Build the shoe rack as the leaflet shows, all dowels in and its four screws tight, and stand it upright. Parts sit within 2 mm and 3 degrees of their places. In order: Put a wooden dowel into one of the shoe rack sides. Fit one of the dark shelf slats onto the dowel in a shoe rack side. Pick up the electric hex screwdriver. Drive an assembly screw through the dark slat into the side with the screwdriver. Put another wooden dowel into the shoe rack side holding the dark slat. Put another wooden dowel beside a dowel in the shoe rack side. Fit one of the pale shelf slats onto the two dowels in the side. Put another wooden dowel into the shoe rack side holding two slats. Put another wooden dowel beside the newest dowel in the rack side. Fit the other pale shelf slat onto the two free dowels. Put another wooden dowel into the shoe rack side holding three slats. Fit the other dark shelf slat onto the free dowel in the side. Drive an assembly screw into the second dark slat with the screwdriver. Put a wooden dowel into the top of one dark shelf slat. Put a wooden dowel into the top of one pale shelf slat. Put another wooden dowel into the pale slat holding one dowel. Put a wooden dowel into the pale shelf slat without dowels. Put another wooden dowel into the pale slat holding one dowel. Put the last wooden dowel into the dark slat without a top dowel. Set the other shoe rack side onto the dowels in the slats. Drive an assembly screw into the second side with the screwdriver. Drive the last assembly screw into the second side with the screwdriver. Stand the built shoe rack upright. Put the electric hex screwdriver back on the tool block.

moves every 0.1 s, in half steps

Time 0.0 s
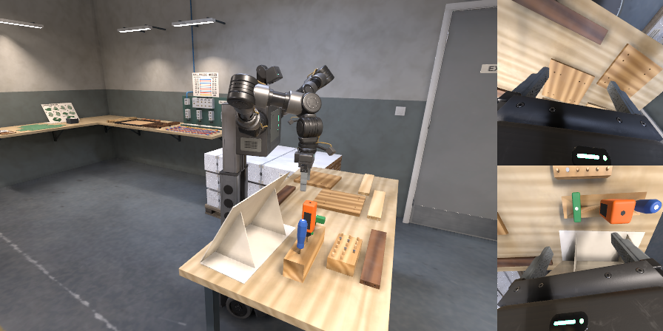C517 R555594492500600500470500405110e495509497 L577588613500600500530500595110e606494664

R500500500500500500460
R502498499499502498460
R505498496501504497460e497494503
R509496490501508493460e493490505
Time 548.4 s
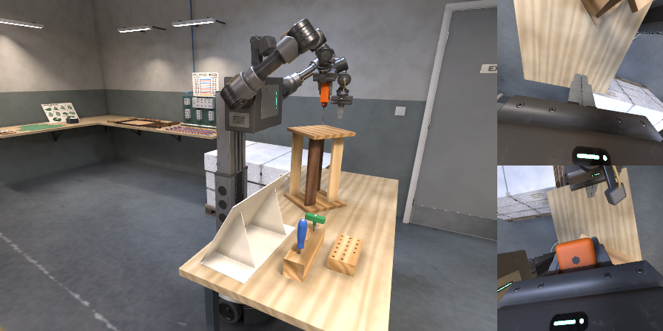C517 R602517625523589539587499451042e554459545 L633553652500600500412500547000e624468711

R507534501
R507534501
R505534502
R504534500
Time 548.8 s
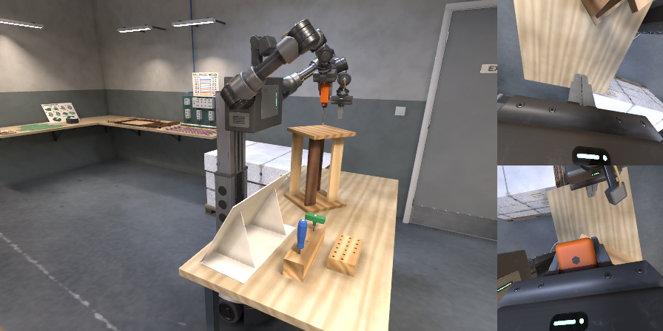C517 R602518625523589538587499451042e555459545 L633553652500600500412500547000e624468711

R504534500
R506534500
R507534501
R507536501
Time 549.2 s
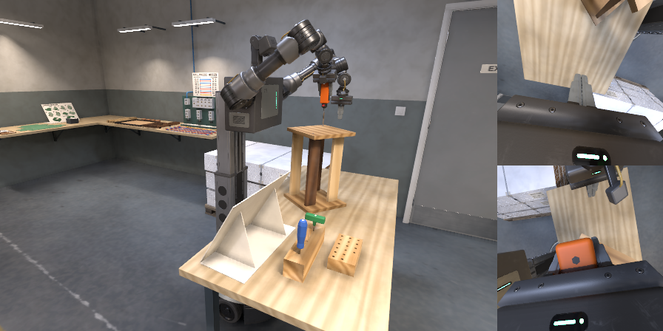C517 R602518625523589539588499452042e555459544 L633553652500600500412500547000e624468711

hold
R504536500
Re510512498
R506536500
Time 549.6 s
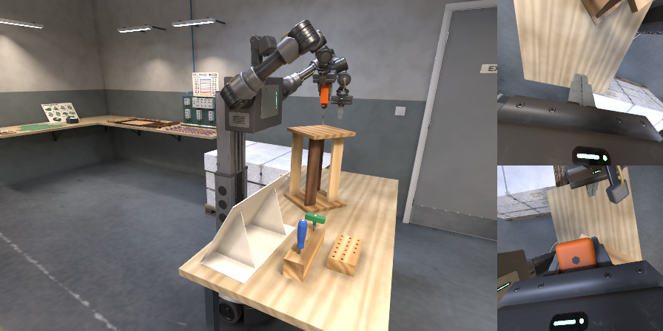C517 R602519625523589539588498452042e555459544 L633553652500600500412500547000e624468711

R507536501
R507536501
R507536501
R506536500
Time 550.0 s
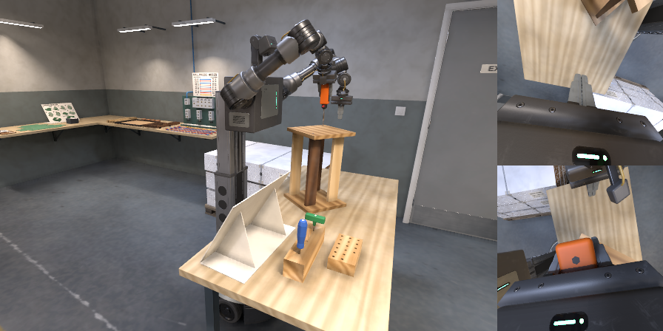C517 R602519625522589539588499452042e555459544 L633553652500600500412500547000e624468711

R506536500
R506538500
hold
R506538500
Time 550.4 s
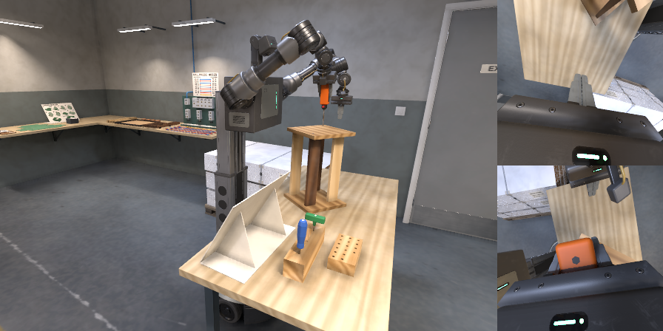C517 R602520625522589539588499453042e555460544 L632553652500600500412500547000e624468711

R507538501
hold
hold
R506536500
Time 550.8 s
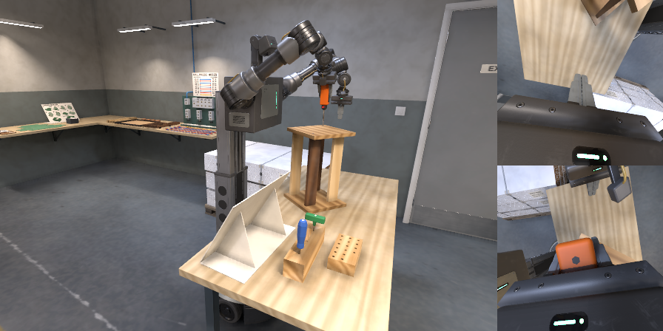C517 R602520625522589539588498452042e555460544 L633553652500600500412500547000e624468711

R506536500
R506536500
hold
hold
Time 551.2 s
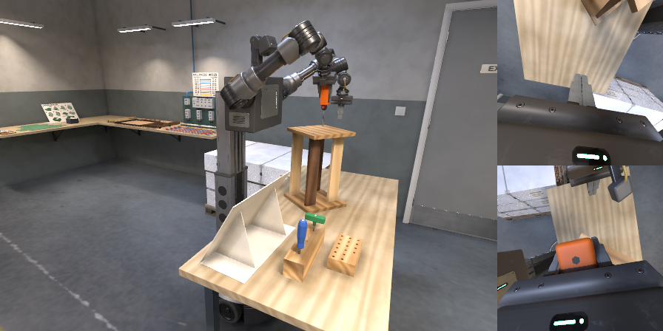C517 R602521625522589539588498453042e555460544 L633553652500600500412500547000e624468711

hold
R506534500
hold
hold
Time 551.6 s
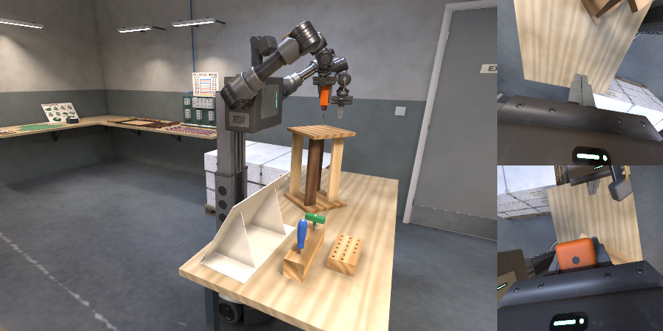C517 R602521625522589539588499453042e556460544 L633553652500600500412500547000e624468711

hold
hold
hold
hold
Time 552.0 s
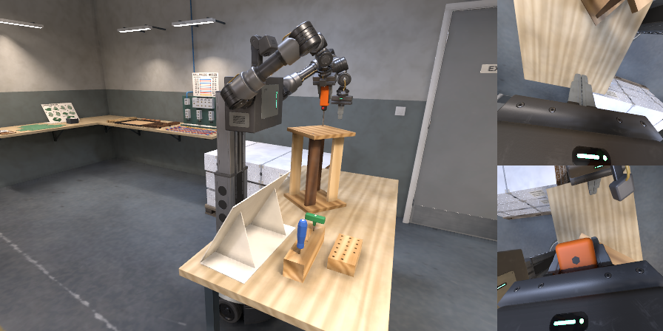C517 R602522625522589539588499453042e556461544 L633553652500600500412500547000e624468711

hold
hold
R506520500
R506512500
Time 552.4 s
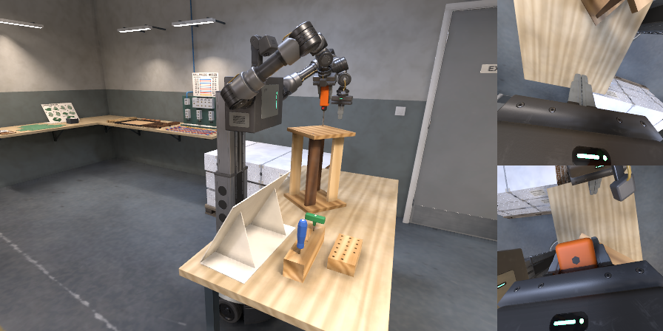C517 R602522626521590539589499454042e556461544 L633553652500600500412500547000e624468711

R506502500
R504488498
R497464497
R482438494
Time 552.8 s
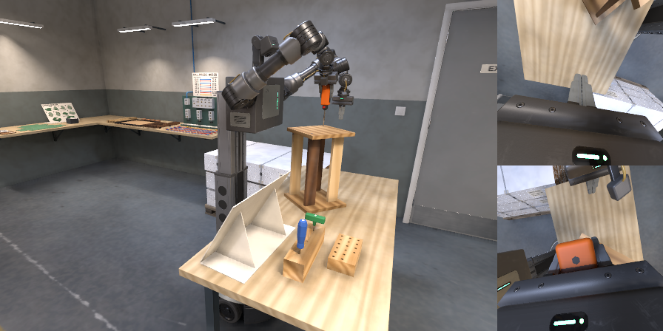C517 R603518625522590538587500450042e555460545 L634553652500600500412500547000e623468711

R453430485
R430446472e453468459
R421456465e448470452
R425460464e449474454
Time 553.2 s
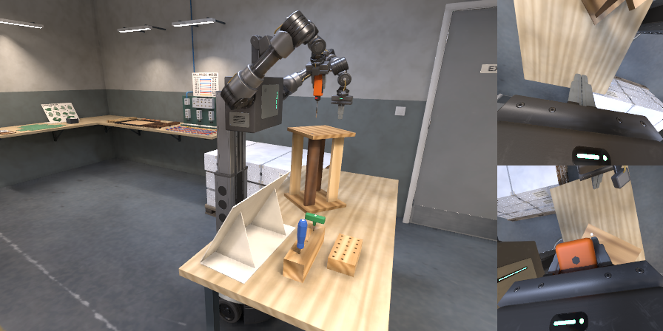C517 R590508620523590538586500449042e546453539 L633553652500600500412500547000e624468711

R438466469
R452474478
R465480488
R475486493
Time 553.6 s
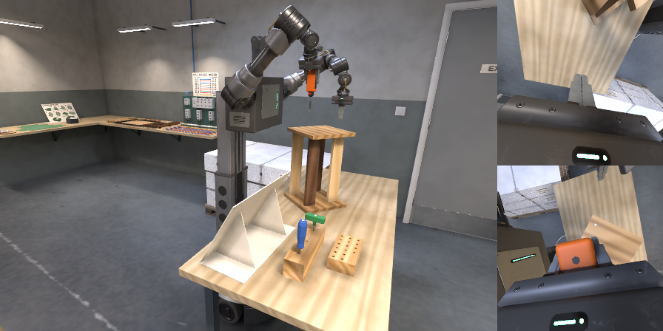C517 R581503616522590538586500450042e539450532 L633553652500600500412500547000e624468711

hold
hold
R499500498
hold
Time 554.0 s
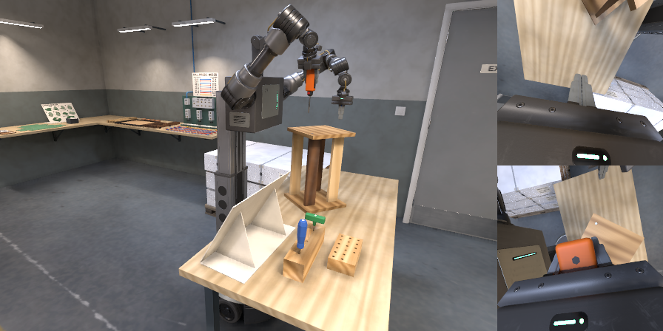C517 R580502615522590538586500450042e538450532 L633553652500600500412500547000e624468711

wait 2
R498498501
R498498501
hold
R498500501
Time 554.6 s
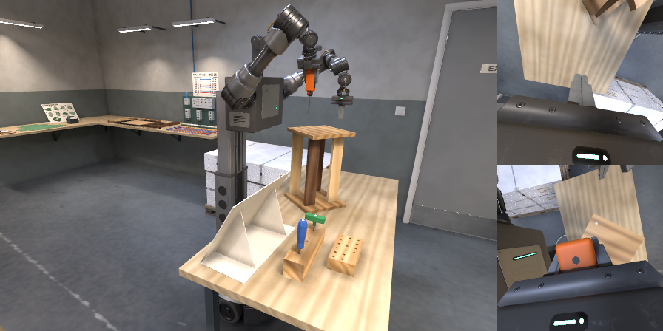C517 R580502616522590538586500450042e538450532 L633553652500600500412500547000e624468711

hold
hold
hold
L497502499498500501540
L496508495495502504540
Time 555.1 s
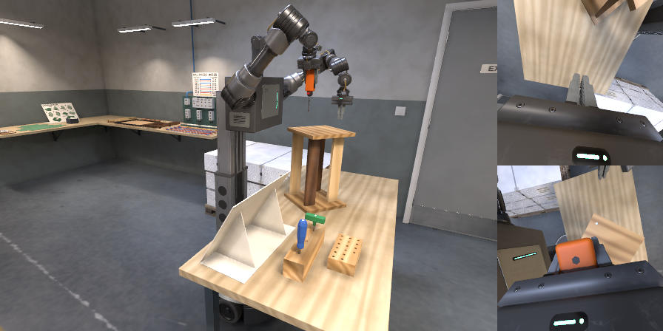C517 R580502616522590538586500450042e538450532 L633553652500600500412500547004e624468711

L493516492491504510540
L489524489486506514500
L485532485480508519500
L481540480476510525500
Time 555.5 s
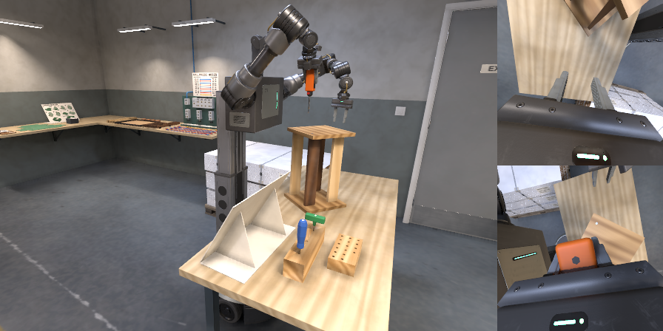C517 R580503616522590538586500450042e538450532 L631559649489599489414496552044e626474715

L477548475472514531500
L473554472468514533500e517566530
L473554470466514533500
L471556471465516536500
